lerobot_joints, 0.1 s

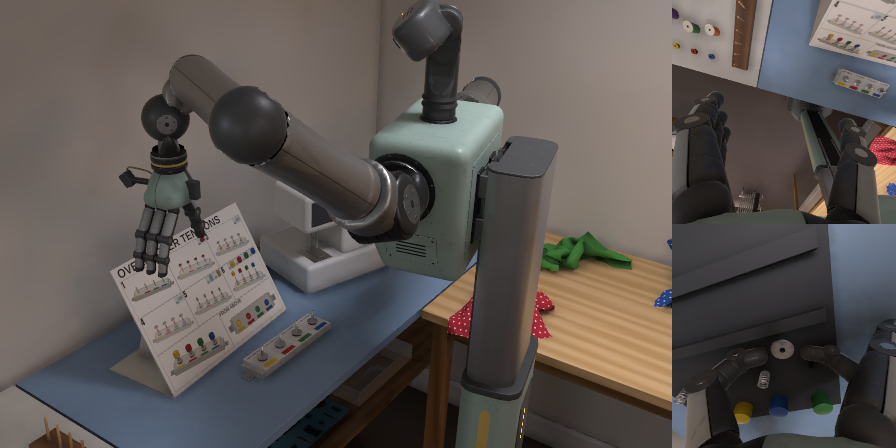R joints 69 88 -114 71 -46 13 12, 285 -713 8, 0 0 -100, 40 92 0, 34, tips 0 -27 129, 23 101 131, 0 25 130, -23 101 131. L joints 162 53 -141 121 -83 38 -128, 410 338 428, 0 0 -100, 0 -100 0, 126, tips 0 76 145, 23 -74 147, 0 -74 147, -23 -74 147. Torso joints 811. Base. Camera -312 1330 1047, 35 -83 -43, -92 -40 2
{"right_j1.pos": 68.9, "right_j2.pos": 88.2, "right_j3.pos": -113.8, "right_j4.pos": 71.1, "right_j5.pos": -46.4, "right_j6.pos": 12.5, "right_j7.pos": 11.6, "right_grip.pos": 27, "right_thumb_x.pos": 0.0, "right_thumb_y.pos": -26.8, "right_thumb_z.pos": 128.9, "right_index_x.pos": 23.0, "right_index_y.pos": 100.9, "right_index_z.pos": 130.8, "right_middle_x.pos": 0.0, "right_middle_y.pos": 25.1, "right_middle_z.pos": 130.2, "right_ring_x.pos": -23.0, "right_ring_y.pos": 100.9, "right_ring_z.pos": 130.8, "left_j1.pos": 161.9, "left_j2.pos": 53.0, "left_j3.pos": -141.2, "left_j4.pos": 121.4, "left_j5.pos": -82.9, "left_j6.pos": 37.6, "left_j7.pos": -127.8, "left_grip.pos": 100, "left_thumb_x.pos": 0.0, "left_thumb_y.pos": 75.7, "left_thumb_z.pos": 144.9, "left_index_x.pos": 23.0, "left_index_y.pos": -74.0, "left_index_z.pos": 146.6, "left_middle_x.pos": 0.0, "left_middle_y.pos": -74.0, "left_middle_z.pos": 146.6, "left_ring_x.pos": -23.0, "left_ring_y.pos": -74.0, "left_ring_z.pos": 146.6, "t1.pos": 810.8, "forward.pos": 0.0, "left.pos": 0.0, "turn_left.pos": 0.0}

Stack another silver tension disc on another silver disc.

{"right_j1.pos": 68.8, "right_j2.pos": 88.1, "right_j3.pos": -113.9, "right_j4.pos": 71.0, "right_j5.pos": -46.2, "right_j6.pos": 12.6, "right_j7.pos": 11.6, "right_grip.pos": 20, "right_thumb_x.pos": 0.0, "right_thumb_y.pos": -21.8, "right_thumb_z.pos": 128.9, "right_index_x.pos": 23.0, "right_index_y.pos": 103.2, "right_index_z.pos": 128.5, "right_middle_x.pos": 0.0, "right_middle_y.pos": 21.2, "right_middle_z.pos": 130.2, "right_ring_x.pos": -23.0, "right_ring_y.pos": 103.4, "right_ring_z.pos": 129.1, "left_j1.pos": 161.9, "left_j2.pos": 53.0, "left_j3.pos": -141.2, "left_j4.pos": 121.4, "left_j5.pos": -82.9, "left_j6.pos": 37.6, "left_j7.pos": -127.8, "left_grip.pos": 100, "left_thumb_x.pos": 0.0, "left_thumb_y.pos": 75.7, "left_thumb_z.pos": 144.9, "left_index_x.pos": 23.0, "left_index_y.pos": -74.0, "left_index_z.pos": 146.6, "left_middle_x.pos": 0.0, "left_middle_y.pos": -74.0, "left_middle_z.pos": 146.6, "left_ring_x.pos": -23.0, "left_ring_y.pos": -74.0, "left_ring_z.pos": 146.6, "t1.pos": 810.7, "forward.pos": -0.2, "left.pos": 0.0, "turn_left.pos": 0.0}
